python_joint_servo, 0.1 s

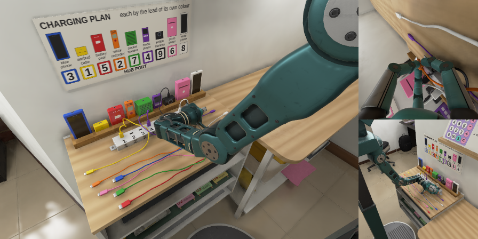R joints -9 17 53 -86 -96 -23, 515 -163 43, 49 -74 -47, 53 67 -52, 7, tips 0 -4 150, 14 8 152, -13 8 152. Torso joints 742. Base. Camera 10 283 592, 61 -42 -67, -55 -83 1
arm.servo_j([-0.152, 0.291, 0.923, -1.503, -1.673, -0.408])
arm.gripper.move(0.007)
arm.move_thumb(0.000, -0.004, 0.150)
arm.move_index(0.014, 0.008, 0.152)
arm.move_middle(-0.013, 0.008, 0.152)
torso.move(0.742)
base.move(0.000, 0.000, 0.000)

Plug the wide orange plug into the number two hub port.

arm.servo_j([-0.153, 0.283, 0.941, -1.505, -1.676, -0.418])
arm.gripper.move(0.000)
arm.move_thumb(0.000, 0.004, 0.145)
arm.move_index(-0.001, -0.001, 0.143)
arm.move_middle(0.000, 0.000, 0.144)
